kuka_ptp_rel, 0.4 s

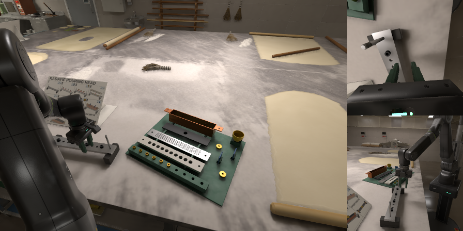R joints 17 37 88 4 52 -43, 522 -194 105, 8 4 -100, -41 91 0, 32. Torso joints 482. Base. Camera -110 -65 677, 53 -59 -61, -74 -67 0

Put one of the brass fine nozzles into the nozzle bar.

PTP_REL {A1 7.92, A2 -5.59, A3 10.47, A4 -0.72, A5 -3.66, A6 -4.22}
